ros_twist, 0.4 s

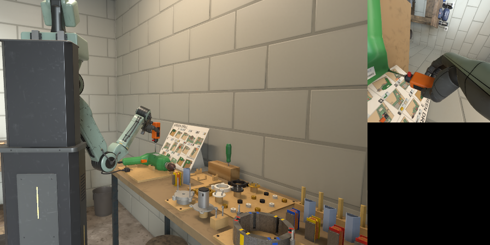R 631 -345 230, 63 -63 -47, 71 71 0, 35, tips 19 28 148, 31 82 150, 8 83 150, -14 52 67. Base. Camera -1029 -437 431, 99 -6 -9, -6 -100 1

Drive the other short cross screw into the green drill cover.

twist: {linear: {x: 0.001, y: 0.000, z: -0.013}, angular: {x: 0.00, y: 0.00, z: 0.00}}
gripper: {position: 0.020}
thumb: {thumb_x: 0.000, thumb_y: 0.000, thumb_z: 0.000}
index: {index_x: 0.000, index_y: 0.000, index_z: 0.000}
middle: {middle_x: 0.000, middle_y: 0.000, middle_z: 0.000}
ring: {ring_x: 0.000, ring_y: 0.000, ring_z: 0.000}
cmd_vel: {linear: {x: 0.000, y: 0.000}, angular: {z: 0.000}}
